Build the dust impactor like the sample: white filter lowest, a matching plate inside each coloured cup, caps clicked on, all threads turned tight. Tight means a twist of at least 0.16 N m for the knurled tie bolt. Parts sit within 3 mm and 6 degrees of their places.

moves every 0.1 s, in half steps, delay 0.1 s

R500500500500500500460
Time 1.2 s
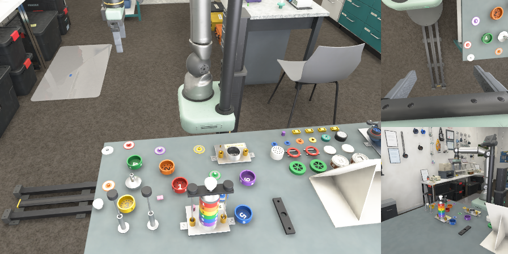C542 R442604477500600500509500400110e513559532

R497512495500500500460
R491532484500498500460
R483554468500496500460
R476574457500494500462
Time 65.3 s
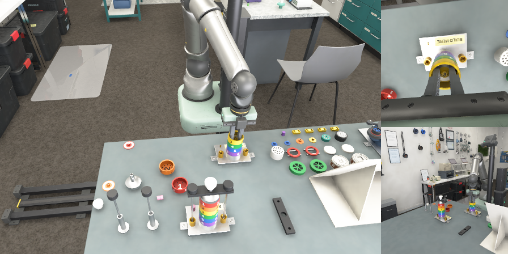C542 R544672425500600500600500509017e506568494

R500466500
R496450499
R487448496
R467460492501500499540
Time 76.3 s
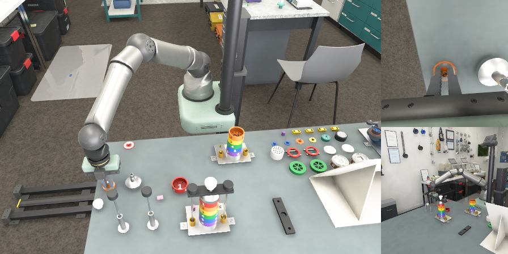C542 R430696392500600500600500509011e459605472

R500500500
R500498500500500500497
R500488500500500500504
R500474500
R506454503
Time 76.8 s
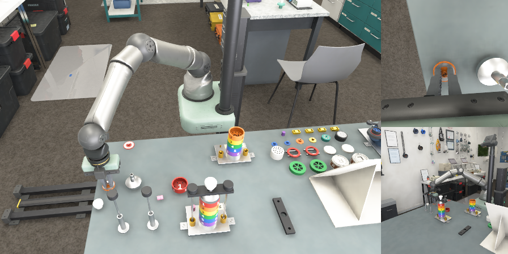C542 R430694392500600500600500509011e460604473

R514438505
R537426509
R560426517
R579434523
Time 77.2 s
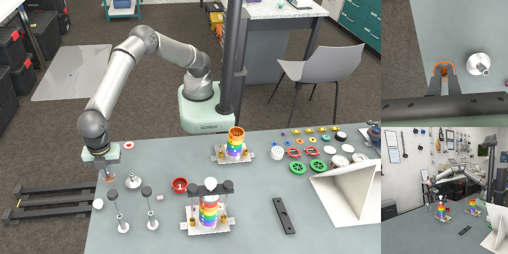C542 R436680394500600500600500509011e465594478

R589448526
R596462527e540448536
R598470529
R598476529
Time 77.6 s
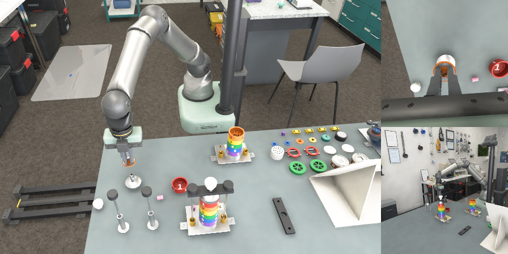C542 R457669400500600500600500509011e475581486

R602480530
R602482530
R602484530
R601484529
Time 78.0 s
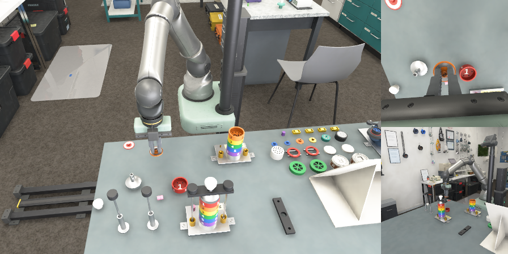C542 R479664407500600500600500509011e486573492

R601482529
R601482529
R604482528
R601484529
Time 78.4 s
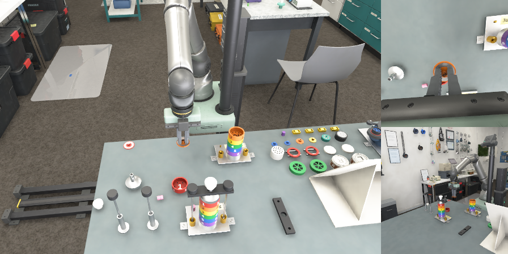C542 R502661413500600500600500509011e496568498

R602484530
R602484530
R601482529
R598488529
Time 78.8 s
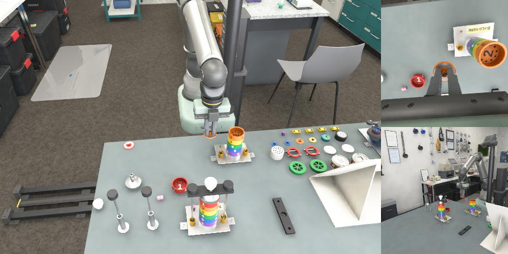C542 R525657420500600500600500509011e504565502

R592496526
R568510518
R539520511
R517516505
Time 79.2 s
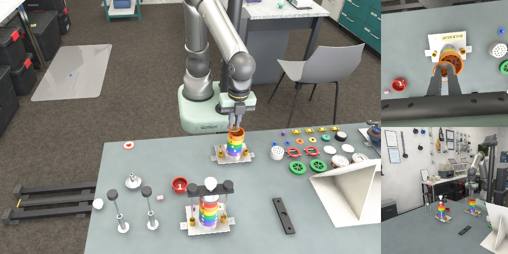C542 R543657425500600500600500509011e508565501

hold
hold
hold
hold
R500516500501500501500
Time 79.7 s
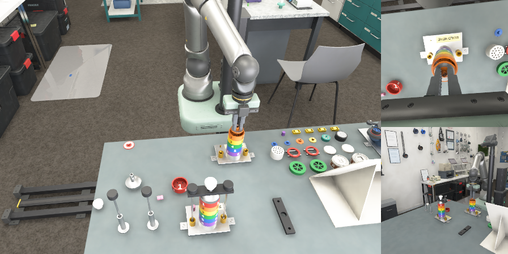C542 R544659425500600500600500509011e508565500

R500532500
R500538500
R500532500
R500518500
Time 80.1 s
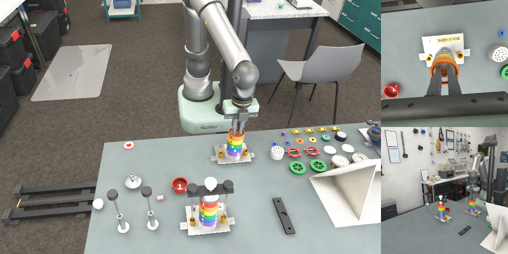C542 R544665425500600501600500509011e507567497

R500506500
hold
hold
R500500500500500500510
R500500500500500500506
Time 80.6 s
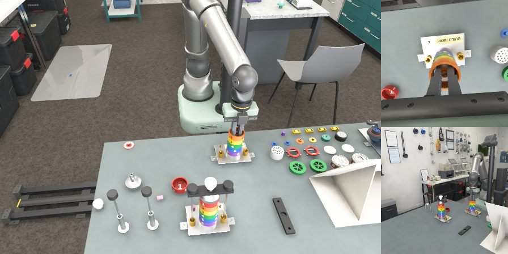C542 R544667425500600501600500509011e507567496

hold
hold
R500488500
R500466500
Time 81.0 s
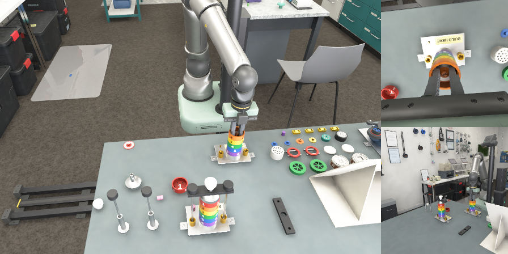C542 R544666425500600501600500509017e507567497

R494454495
R484456488
R463470475500500500540
R441486461500500500540
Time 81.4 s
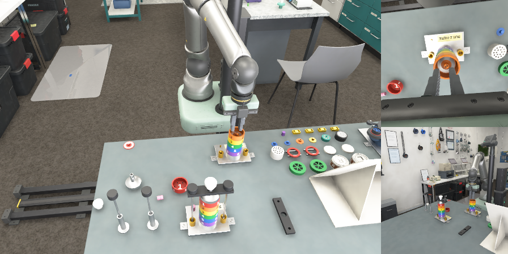C542 R541657423500600500600500509017e506566500

R425502449500500500540
R421514445500500500519
R421518445
R421522445
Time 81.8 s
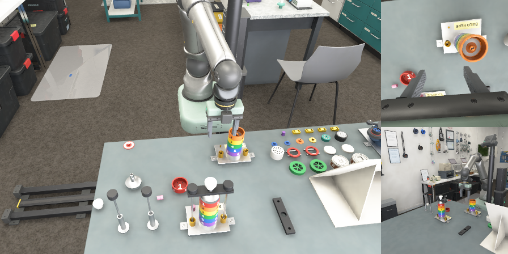C542 R525658412500600501600500509072e500570492

R421526445
R423530445
R426536447
R429546450
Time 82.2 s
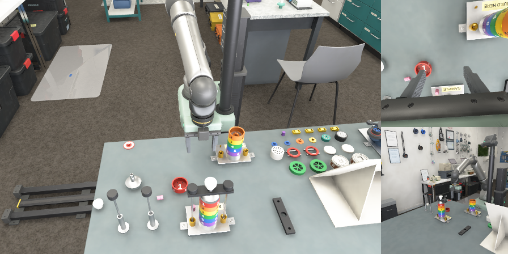C542 R507664399500600501600500509072e492577482

R438556458
R450568466
R466566478
R484552488
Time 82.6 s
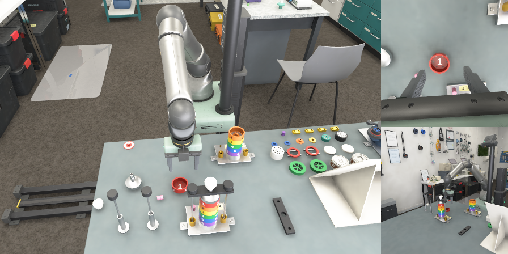C542 R495678391500600501600500509072e486586473

R496532496
hold
R501502501
hold
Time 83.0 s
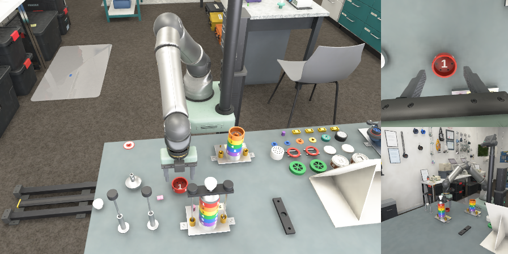C542 R493684390500600500600500509072e485588472

R500500500
R500512500
R500530500499500499500
R500542500
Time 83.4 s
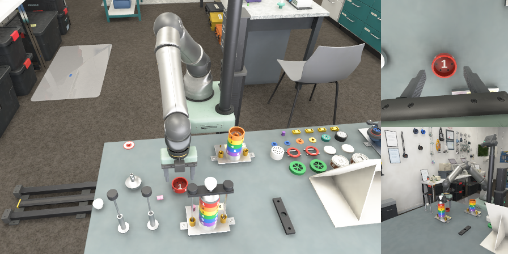C542 R493686390500600500600500509072e485589471

R499544501
R500532500
R500514500
R500502500
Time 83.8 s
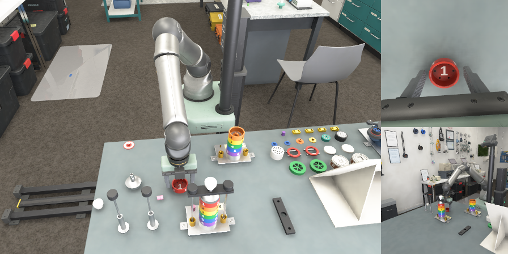C542 R493694390501600500600499509072e484591469

hold
hold
R500500500500500500460
R500500500500500500460
R500500500500500500460
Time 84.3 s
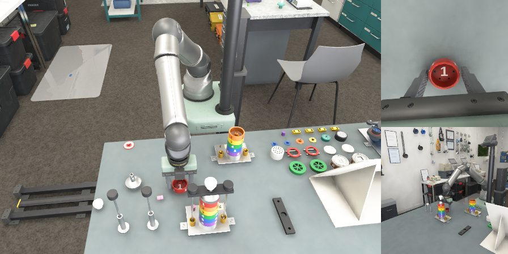C542 R493694390500600500600500509055e484591469

R500500500500500500490
R500488500500500500490
R500468500500500500490
R503450503
